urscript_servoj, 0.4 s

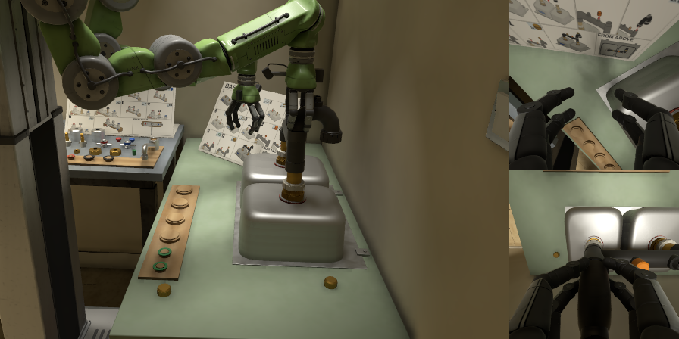R joints -21 16 73 26 119 148 50, 564 -8 328, 3 1 -100, -2 100 1, 17, tips 20 -13 144, 18 20 147, -18 20 147, -18 -21 147. L joints 30 -18 75 49 131 134 -114, 438 404 185, 0 0 -100, 83 -56 0, 58, tips 19 37 146, 18 -37 146, -18 -37 147, -18 37 147. Torso joints 726. Base. Camera 424 -1051 637, 4 92 -38, 100 -2 5
servoj([-0.3741, 0.2850, 1.2758, 0.4455, 2.0856, 2.5877, 0.8670]) # right
rq_move(220) # right
set_thumb([0.020, -0.013, 0.144]) # right
set_index([0.018, 0.020, 0.147]) # right
set_middle([-0.018, 0.020, 0.147]) # right
set_ring([-0.018, -0.021, 0.147]) # right
servoj([0.5261, -0.3203, 1.3059, 0.8611, 2.2784, 2.3357, -1.9829]) # left
rq_move(137) # left
set_thumb([0.019, 0.037, 0.146]) # left
set_index([0.018, -0.037, 0.146]) # left
set_middle([-0.018, -0.037, 0.147]) # left
set_ring([-0.018, 0.037, 0.147]) # left
set_torso([0.726])
set_base([0.000, 0.000, 0.0000])

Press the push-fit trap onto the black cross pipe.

servoj([-0.3765, 0.2910, 1.2746, 0.4319, 2.0744, 2.5910, 0.8633]) # right
rq_move(168) # right
set_thumb([0.019, -0.035, 0.147]) # right
set_index([0.018, 0.035, 0.147]) # right
set_middle([-0.018, 0.036, 0.147]) # right
set_ring([-0.018, -0.036, 0.147]) # right
rq_move(138) # left
set_middle([-0.018, -0.038, 0.147]) # left
set_base([0.000, 0.000, 0.0002])
